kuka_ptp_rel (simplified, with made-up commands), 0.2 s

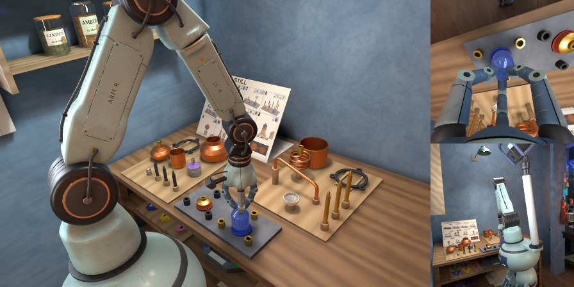R joints 105 29 131 19 26 -78, -117 -352 880, 2 3 -100, 71 -71 -1, 16, tips 0 -16 146, 14 8 145, -14 8 146. Torso joints 274. Base. Camera -579 149 1472, 64 -59 -49, -71 -70 -8

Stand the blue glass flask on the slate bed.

PTP_REL {A1 -0.02, A2 0.20, A3 0.08, A4 0.19, A5 -0.26, A6 -0.19}
GRIP(1.9)
